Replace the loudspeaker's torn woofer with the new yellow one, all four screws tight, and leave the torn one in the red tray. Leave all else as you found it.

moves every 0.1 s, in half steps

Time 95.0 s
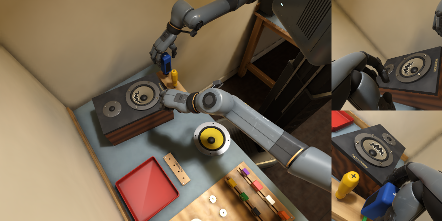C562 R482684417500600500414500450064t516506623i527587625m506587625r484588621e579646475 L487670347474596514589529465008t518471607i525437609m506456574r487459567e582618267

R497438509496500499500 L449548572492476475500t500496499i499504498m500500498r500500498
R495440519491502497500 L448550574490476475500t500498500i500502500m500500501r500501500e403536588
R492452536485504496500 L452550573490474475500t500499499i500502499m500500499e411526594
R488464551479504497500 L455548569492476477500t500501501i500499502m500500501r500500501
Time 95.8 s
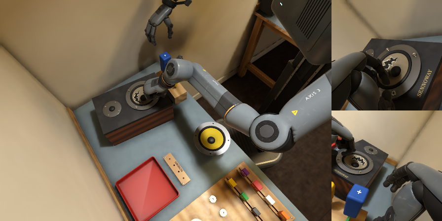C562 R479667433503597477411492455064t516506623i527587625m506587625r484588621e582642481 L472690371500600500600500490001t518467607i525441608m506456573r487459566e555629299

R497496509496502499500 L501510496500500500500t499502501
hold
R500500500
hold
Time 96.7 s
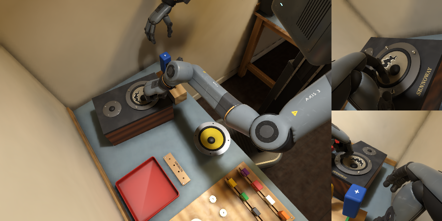C562 R479667434503597475411491456064t516506623i527587625m506587625r484588621e582642481 L472691370500600500600500490005t517469608i525438609m506456575r487460567e555629299

hold
hold
L500506500
L500512500
L500518500
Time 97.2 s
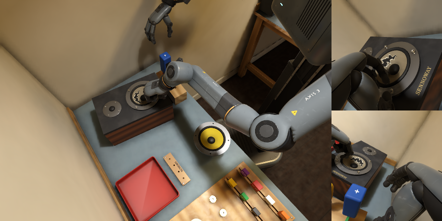C562 R479667434503597475411491456064t516506623i527587625m506587625r484588621e582642481 L472693371500600500600500490005t517469608i525438609m506456575r487460567e555630300

L500520500
L500516500
L500508500
hold
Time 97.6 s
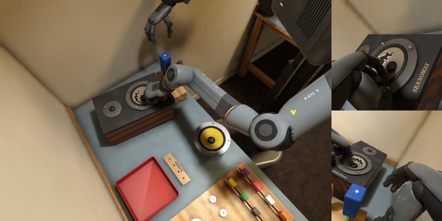C562 R479667434503597475411491456064t516506623i527587625m506587625r484588621e582642481 L472696371500600500600500490005t517469608i525438609m506456575r487460567e556631301

hold
Lt500496500i500503500
L500500500t500494500i499505500
hold
Lt500499500i499505500
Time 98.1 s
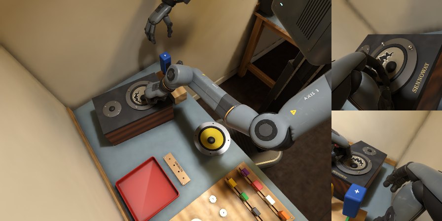C562 R479667434503597475411491456064t516506623i527587625m506587625r484588621e582642481 L472696371500600500600500490000t517465608i525443609m506456575r487460567e556631301

Lt500502500i499505500
Lt501501499i500501499
L500500500t501497498i500502498m500500498r500500498
Lm500500497r500500497
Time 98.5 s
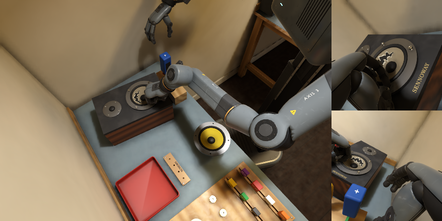C562 R479667434503597475411491456064t516506623i527587625m506587625r484588621e582642481 L472696371500600500600500490000t517466608i525445609m506456575r487460567e556631301

L502500500500498500500
L502500500500494500500m500500497r500500497
L500500500500488500500m500500497r500500497
L500500500500480500500
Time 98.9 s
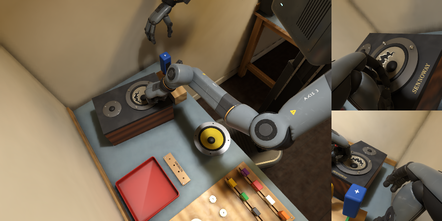C562 R479667434503597475411491456064t516506623i527587625m506587625r484588621e582642481 L472696371500600500600500495000t517465607i525445609m506456571r487459563e556632302

L502500500500476500500m500500498r500499498
L502500500500474500500
L502500500500472500500e497506519
L502500500500474500500
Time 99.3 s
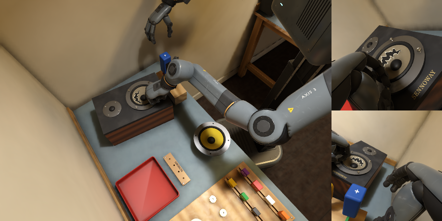C562 R479667434503597475411491456064t516506623i527587625m506587625r484588621e582642481 L472696371500600500599500515000t517464607i525445609m506456569r487459561e556634306

L502500500498478500500
L502498500
L500496500500496500500
L500494500
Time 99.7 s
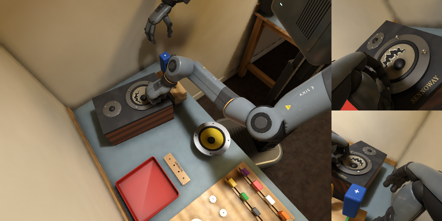C562 R479667434503597475411491456064t516506623i527587625m506587625r484588621e582642481 L472696371500600500597500525000t517464607i525444609m506456569r487459561e556635308

L500492500
L500490500t500500501i500502499
L502490500
hold
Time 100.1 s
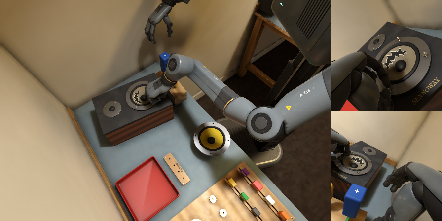C562 R479667434503597475411491456064t516506623i527587625m506587625r484588621e582642481 L472694371500600500597500525000t517464607i525445609m506456569r487459561e556634308

Lt500499500i500502499
Lt501498499
hold
L498498500
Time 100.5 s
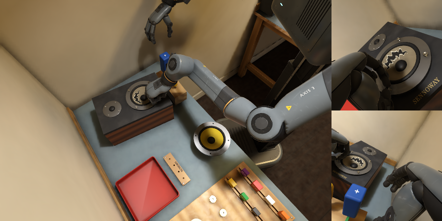C562 R479667434503597475411491456064t516506623i527587625m506587625r484588621e582642481 L473694371500600500597500525000t517464607i525445609m506456569r487459561e556634308

L500496500
L500492500
L500488500
L500482500
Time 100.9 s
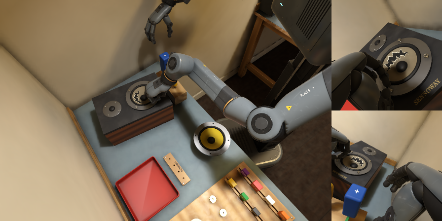C562 R479667434503597475411491456064t516506623i527587625m506587625r484588621e582642481 L472692371500600500597500525000t517464607i525445609m506456569r487459561e556634308

L500474500
L504472497t500499500i500502499
L522478488
L547490476
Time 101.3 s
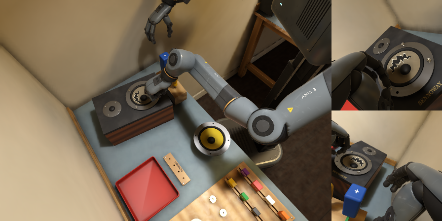C562 R479667434503597475411491456064t516506623i527587625m506587625r484588621e582642481 L474687370500600500597500525000t517464607i525446609m506456569r487459561e556634305

L569504466t500498499e543510446
L586516457e556510438
L592522454e565510438
L593522452e569508440
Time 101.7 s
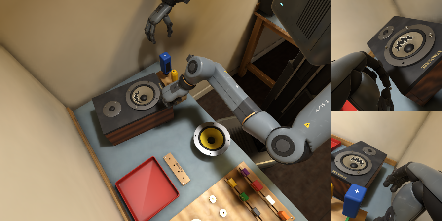C562 R479667434503597475411491456064t516506623i527587625m506587625r484588621e582642481 L492689361500600500597500525000t517464607i525446608m506456569r487459561e568636292

L592522454t501497499i500502499m500500499e571502443
L590522454e572496447
L590522454r500500499e572490449
L592522456i500503499m500500499e573484453
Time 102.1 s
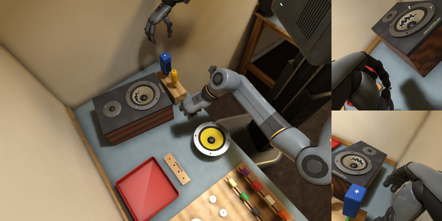C562 R479667434503597475411491456064t516506623i527587625m506587625r484588621e582642481 L511694350500600500597500525000t517464607i525446608m506456568r487459561e584635280

L594522454e575478455
L592522454498502500500e574472457
L588522457e571468462
L584524459e565464467
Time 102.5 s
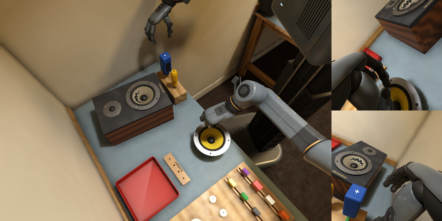C562 R479667434503597475411491456064t516506623i527587625m506587625r484588621e582642481 L531698340500600500597500525000t517464608i525446609m506456568r487459560e600629270

L560530469i500502499
L533536482
L513532492m500500501
L502524500r500500501
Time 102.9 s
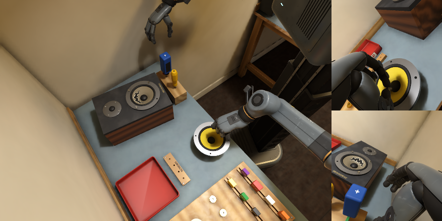C562 R479667434503597475411491456064t516506623i527587625m506587625r484588621e582642481 L540704336500600500597500525000t517464608i525446609m506456567r487459560e607627268

L498514502
L500504500
hold
hold
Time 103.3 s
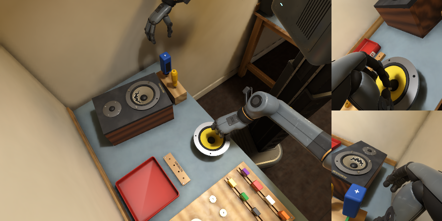C562 R479667434503597475411491456064t516506623i527587625m506587625r484588621e582642481 L540707336500600500597500525000t517464608i525446609m506456568r487459561e607627268

L507502493
L514504487
L525506480
L534508472
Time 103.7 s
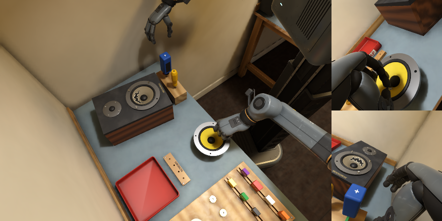C562 R479667434503597475411491456064t516506623i527587625m506587625r484588621e582642481 L543707333500600500597500525000t517464608i525446609m506456568r487459561e610625267

L534510472
L526510475
L516510485e505486493
L505508495
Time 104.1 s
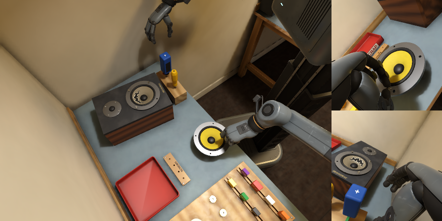C562 R479667434503597475411491456064t516506623i527587625m506587625r484588621e582641481 L549709328500600500597500525000t517464608i525446609m506456568r487459561e614621265

L502506498
L500502500
hold
hold
L500502500
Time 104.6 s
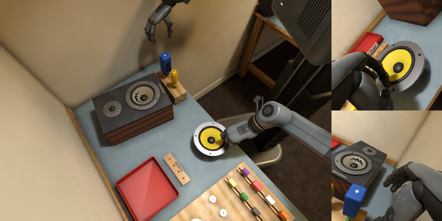C562 R479667434503597475411491456064t516506623i527587625m506587625r484588621e582641481 L549710328500600500597500525000t517464608i525446609m506456568r487459561e614621265

L500506502
L500510502
L500512500
L498512498
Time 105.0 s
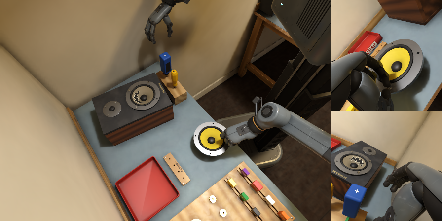C562 R479667434503597475411491456064t516506623i527587625m506587625r484588621e582641481 L549713328500600500597500525000t517464608i525446609m506456568r487459561e614622265

L493508497
L489506496
L489508496
L493508497
